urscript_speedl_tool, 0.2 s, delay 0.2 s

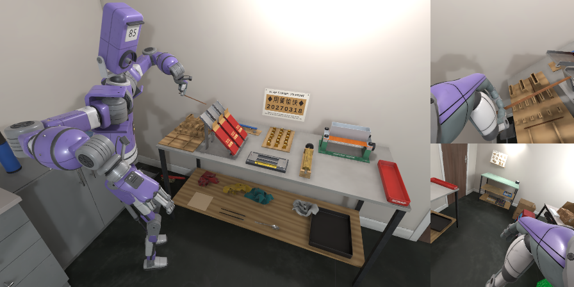R -180 509 480, 13 97 22, 87 -1 -48, 88, tips 15 -5 124, 24 98 126, 6 98 125, -10 40 66. L -215 541 1431, -12 99 3, -15 1 -99, 0, tips 18 -38 106, 19 -53 108, 7 -45 63, -10 -43 55. Base. Camera 881, -1 54 84, 100 1 0

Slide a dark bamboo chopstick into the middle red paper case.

speedl(in_tool([0.000, 0.000, 0.000, 0.00, 0.00, 0.00]), a=5) # right
rq_move(21) # right
set_thumb([0.000, 0.000, 0.000]) # right
set_index([0.000, 0.000, 0.000]) # right
set_middle([0.000, 0.000, 0.000]) # right
set_ring([0.000, 0.000, 0.000]) # right
speedl(in_tool([0.216, -0.044, -0.011, 0.08, -0.85, 0.41]), a=5) # left
rq_move(255) # left
set_thumb([0.000, 0.000, 0.000]) # left
set_index([0.000, 0.000, 0.000]) # left
set_middle([0.000, 0.000, 0.000]) # left
set_ring([0.000, 0.000, 0.000]) # left
set_base([0.000, 0.000, 0.00])
